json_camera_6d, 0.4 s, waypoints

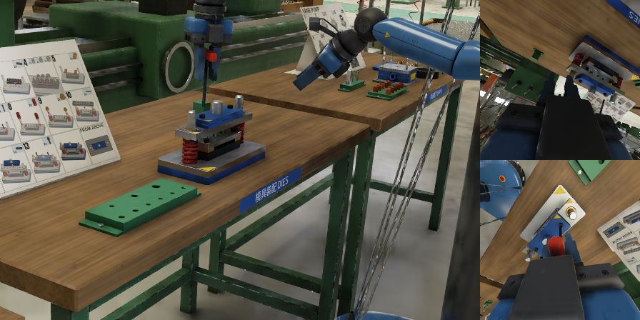R -75 -188 1573, -7 95 31, -91 7 -41, 22. L 149 -190 1708, -63 48 61, -37 51 -78, 22. Base. Camera 529, 7 -95 -30
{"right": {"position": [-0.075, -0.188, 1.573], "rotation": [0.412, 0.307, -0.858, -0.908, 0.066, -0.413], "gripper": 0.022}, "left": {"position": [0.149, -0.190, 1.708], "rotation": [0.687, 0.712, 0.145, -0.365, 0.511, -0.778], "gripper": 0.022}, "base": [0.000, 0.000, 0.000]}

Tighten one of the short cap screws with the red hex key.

{"right": {"position": [-0.076, -0.178, 1.574], "rotation": [0.410, 0.304, -0.860, -0.909, 0.061, -0.412], "gripper": 0.000}, "left": {"position": [0.150, -0.191, 1.707], "rotation": [0.692, 0.709, 0.136, -0.364, 0.506, -0.782], "gripper": 0.022}, "base": [0.000, 0.000, 0.000]}
